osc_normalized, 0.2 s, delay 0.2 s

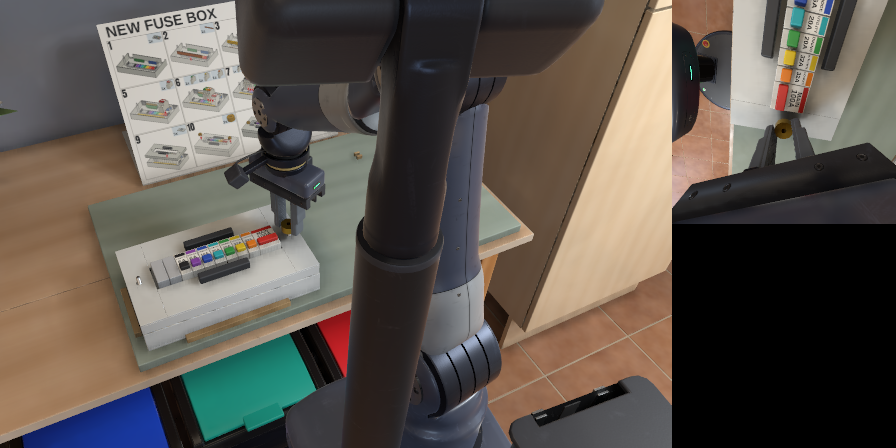R 404 83 106, 0 -1 -100, 84 55 -1, 24. Camera -290 292 806, 66 -28 -70, -36 -93 3

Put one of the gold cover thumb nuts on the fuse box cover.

[0.000, 0.001, -0.007, 0.000, 0.000, 0.000, 0.99]
